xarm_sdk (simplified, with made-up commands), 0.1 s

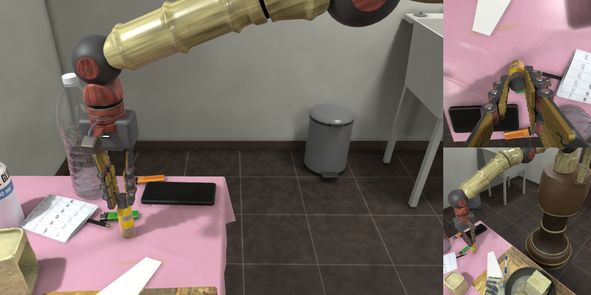R 664 552 107, 0 0 -100, 73 68 0, 21. Camera 74 832 595, 62 -58 -52, -69 -72 -1
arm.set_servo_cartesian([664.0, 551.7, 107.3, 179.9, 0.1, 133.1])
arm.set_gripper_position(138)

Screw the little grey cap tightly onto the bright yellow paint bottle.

arm.set_servo_cartesian([657.6, 546.4, 84.3, 180.9, 0.3, 125.3])
arm.set_gripper_position(2)
